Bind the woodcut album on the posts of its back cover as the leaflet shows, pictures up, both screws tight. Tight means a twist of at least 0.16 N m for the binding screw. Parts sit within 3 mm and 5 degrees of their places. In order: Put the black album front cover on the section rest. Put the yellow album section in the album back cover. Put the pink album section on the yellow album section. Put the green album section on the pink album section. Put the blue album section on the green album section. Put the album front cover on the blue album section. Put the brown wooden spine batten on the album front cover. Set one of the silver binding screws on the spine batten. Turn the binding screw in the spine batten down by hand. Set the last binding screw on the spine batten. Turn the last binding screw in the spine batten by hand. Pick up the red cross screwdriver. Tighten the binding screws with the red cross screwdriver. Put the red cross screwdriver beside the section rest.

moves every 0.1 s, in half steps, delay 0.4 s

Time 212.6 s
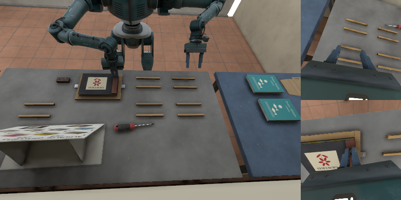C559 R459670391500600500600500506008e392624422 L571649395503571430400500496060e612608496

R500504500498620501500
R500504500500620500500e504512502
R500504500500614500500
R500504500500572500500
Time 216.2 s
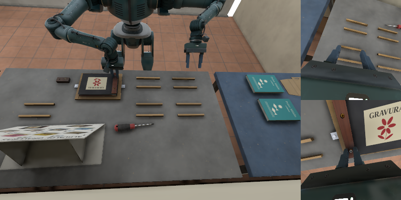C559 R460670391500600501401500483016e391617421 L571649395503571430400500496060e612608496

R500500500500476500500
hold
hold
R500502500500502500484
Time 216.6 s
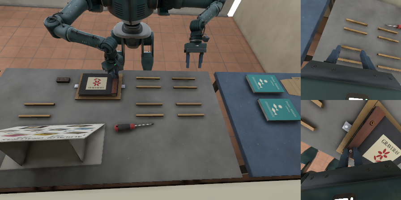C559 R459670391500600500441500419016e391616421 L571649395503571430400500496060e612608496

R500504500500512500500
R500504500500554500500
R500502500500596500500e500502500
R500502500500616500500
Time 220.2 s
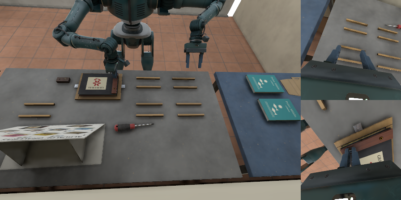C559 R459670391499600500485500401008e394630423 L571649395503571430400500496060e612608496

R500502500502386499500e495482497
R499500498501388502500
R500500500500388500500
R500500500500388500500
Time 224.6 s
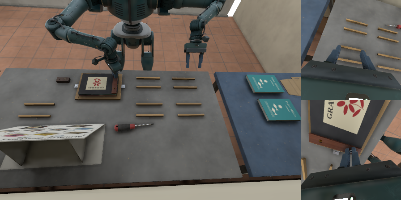C559 R459670391501600501452500588008e391619421 L571649395503571430400500496060e612608496

R502502499497620500500
R502502499499620498500
R502502499499620498500e501510502
R502502499500620500500
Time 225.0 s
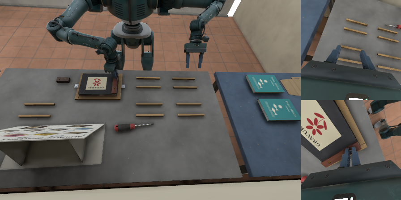C559 R459670391500600501539499592008e391621422 L571649395503571430400500496060e612608496

R502502499500620500500
R502502499498620501500e501510502
R502502499498620501500
R502502499497622500500
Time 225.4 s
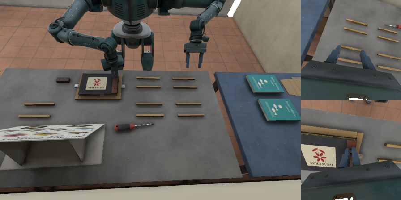C559 R459670391500600500596500528008e392623422 L571649395503571430400500496060e612608496

R502502499499622498500
R500502500499620498500e504512502
R500502500500620500500
R500502500498612501500
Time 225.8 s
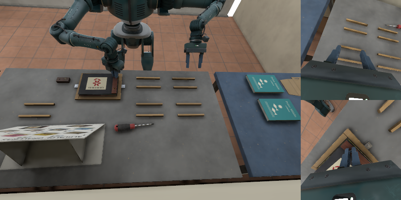C559 R459670391500600500582500442008e392626422 L571649395503571430400500496060e612608496

R500502500498570501500
R500502500500526500500
hold
hold
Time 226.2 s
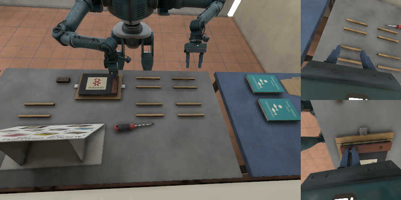C559 R459670391500600500506500400008e393629423 L571649395503571430400500496060e612608496

R500502500500452500510e496488498
R500502500500406500508
R500502500500388500500
R500502500502388499500
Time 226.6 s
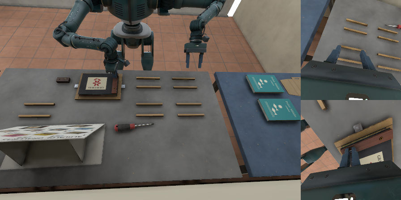C559 R459670391500600500485500401008e394630423 L571649395503571430400500496060e612608496

R500502500503388500500
R497502500501388502500e493482498
R500500500500388500500
R500500500500388500500
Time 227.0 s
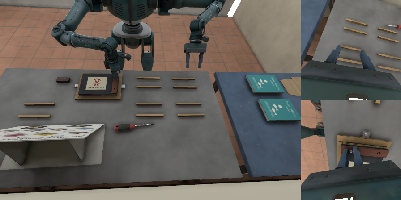C559 R460670391500600500548500412016e393628423 L571649395503571430400500496060e612608496

R500500500502388499500
R500500500503388500500
R500500500500388500500
R500500500500386500500e496484498
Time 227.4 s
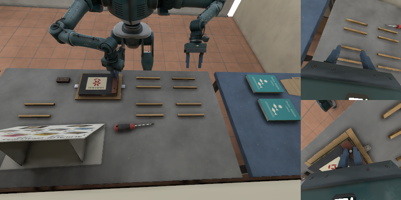C559 R460670391500600500597500476016e392625422 L571649395503571430400500496060e612608496

R500500500500386500500
R500500500500388500500
R500500500500388500500
R500500500501388502500
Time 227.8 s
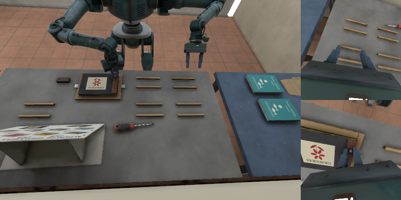C559 R460670391501600500583499556016e392623422 L571649395503571430400500496060e612608496

R500500500501388502500
R500500500502388499500e499486498
R500498500502388499500
R500498500500388500500
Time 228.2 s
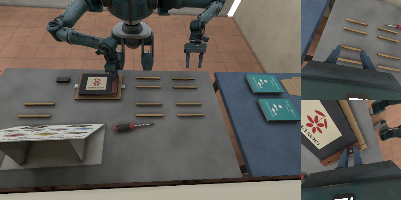C559 R460670391501600500514500599016e391621422 L571649395503571430400500496060e612608496

R500500500500388500500
R500500500500388500500
R500500500500388500500
R500500500502388499500e497490500
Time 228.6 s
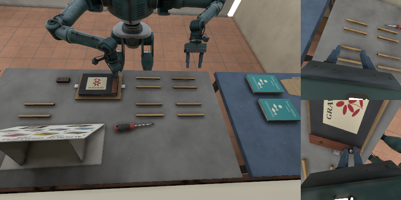C559 R460670391500600501436500577016e391619421 L571649395503571430400500496060e612608496

R500500500502388499500
R499498498500388500500
R500498500500388500500
R500500500500396500500
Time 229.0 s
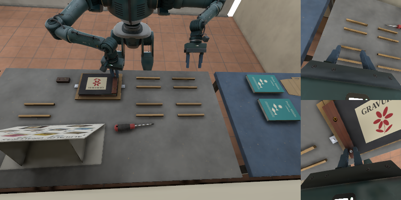C559 R460670391500600500400500504016e391618421 L571649395503571430400500496060e612608496

R500500500500434500500
R500500500500476500500
R500500500500496500500
hold
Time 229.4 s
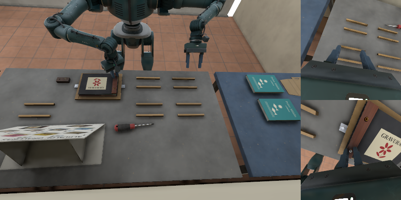C559 R460670391500600500430500429016e391616421 L571649395503571430400500496060e612608496

R500500500500500500484
R500502500500504500500
R500504500500514500500e502494499
R500504500500554500500
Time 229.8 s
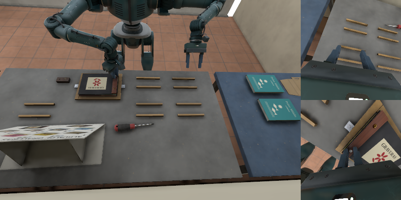C559 R460670391500600500445500416016e391616421 L571649395503571430400500496060e612608496

R500504500500596500500
R500504500500616500500
R500504500500622500500
R500504500500622500500e498504501
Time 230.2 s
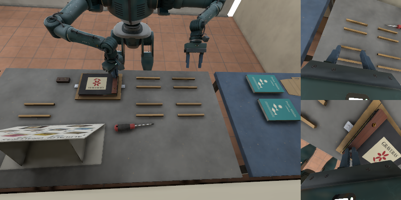C559 R460670391500600500438500422008e391616421 L571649395503571430400500496060e612608496

R500504500498622501500
R500504500498622501500
R500504500500622500500
R500504500500622500500
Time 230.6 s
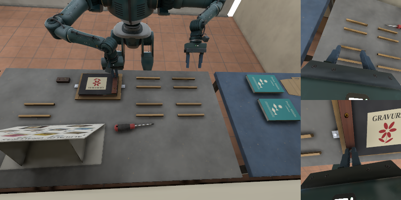C559 R459670391500600501400500495008e391618421 L571649395503571430400500496060e612608496

R500504500500622500500e498506501
R500504500498622501500
R500504500498622501500
R502504499500622500500
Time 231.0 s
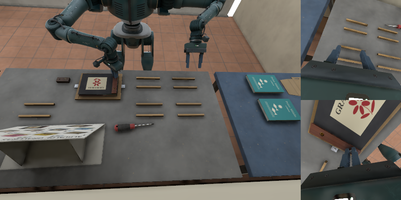C559 R459670391500600501433500575008e391619421 L571649395503571430400500496060e612608496

R502504499499622498500e503508500
R502504499499622498500
R502504499500620500500
R502504499500620500500
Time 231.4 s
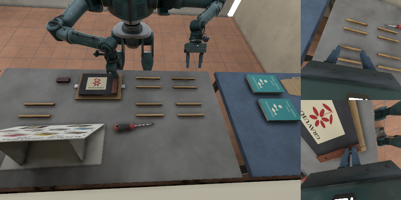C559 R459670391500600500517500599008e391620422 L571649395503571430400500496060e612608496

R502504499498622501500e501510502
R502504499497622500500
R502504499497622500500
R502504499499622498500
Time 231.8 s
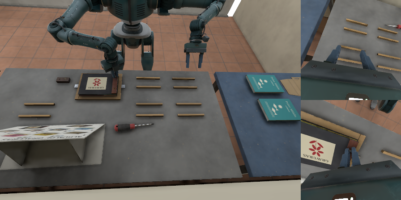C559 R459670391500600500587500549008e391623422 L571649395503571430400500496060e612608496

R500504500500622500500e504512502
R500504500500622500500
R500504500500622500500
R500504500500622500500e503514503
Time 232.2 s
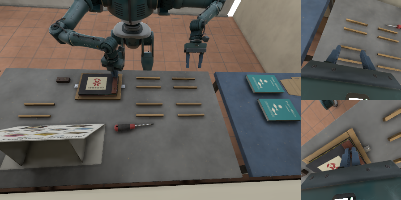C559 R459670391500600500593500462008e392625422 L571649395503571430400500496060e612608496

R500504500498614501500
R500504500498572501500
hold
hold
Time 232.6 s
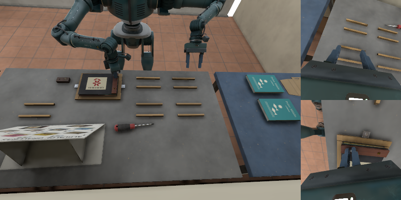C559 R459670391500600500528500404008e393628423 L571649395503571430400500496060e612608496

R500504500500502500500
hold
hold
R500504500500452500510
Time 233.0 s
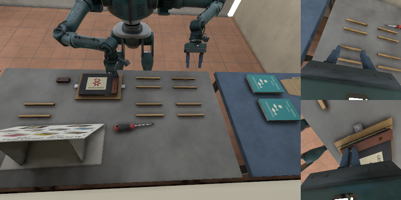C559 R459670391500600500486500401008e394630423 L571649395503571430400500496060e612608496

R500504500500404500508
R500502500502384499500
R498502501502382499500e495482497
R497502500500382500500
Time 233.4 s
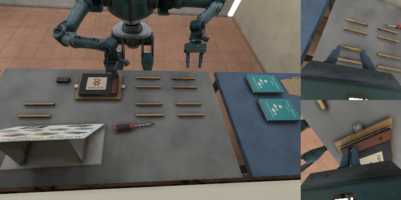C559 R459670391500600500489500401008e394630423 L571649395503571430400500496060e612608496

R500502500501384502500
R500500500501384502500
R500500500500384500500
R498500501500382500500e496484498
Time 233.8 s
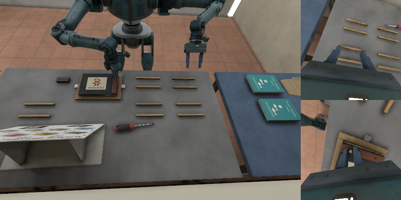C559 R460670391500600500568500426016e392627423 L571649395503571430400500496060e612608496

R500500500503382500500
R500500500503384500500
R500500500500384500500
R500500500500382500500
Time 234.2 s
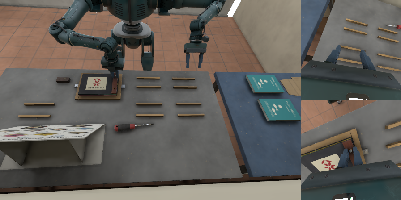C559 R460670391500600499600500503016e392625422 L571649395503571430400500496060e612608496

R500500500500384500500e500486497
R500500500502384499500
R500500500500384500500
R500500500500384500500
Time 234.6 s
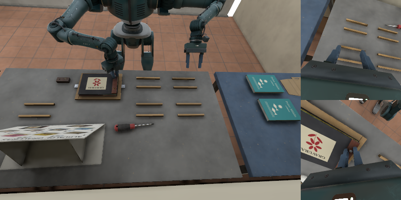C559 R459670391500600500562500579016e391622422 L571649395503571430400500496060e612608496

R500498500500382500500
R500498500500384500500e499488498
R500500500500384500500
R500500500501384502500
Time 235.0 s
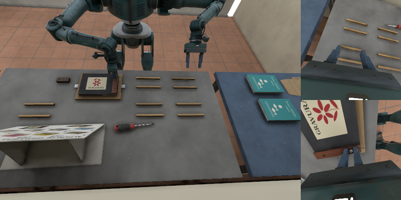C559 R459670391500600500480500598016e391620422 L571649395503571430400500496060e612608496

R500500500501392502500
R500500500502432499500
R500500500502474499500
hold
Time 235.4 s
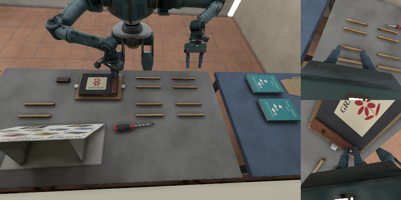C559 R460670391500600500412500548016e391618421 L571649395503571430400500496060e612608496

hold
R500500500498500501484
hold
hold
